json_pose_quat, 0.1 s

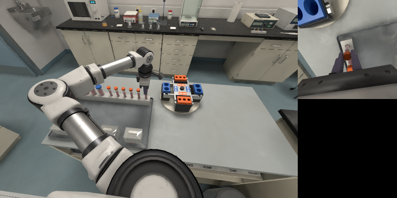R 716 76 120, 1 0 -100, -100 1 -1, 20. Base. Head 6 50. Camera 247 8 611, 64 7 -77, 11 -99 0
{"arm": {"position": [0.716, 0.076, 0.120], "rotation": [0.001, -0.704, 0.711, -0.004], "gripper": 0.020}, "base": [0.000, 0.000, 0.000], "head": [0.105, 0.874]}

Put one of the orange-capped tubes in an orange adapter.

{"arm": {"position": [0.716, 0.076, 0.127], "gripper": 0.000}}
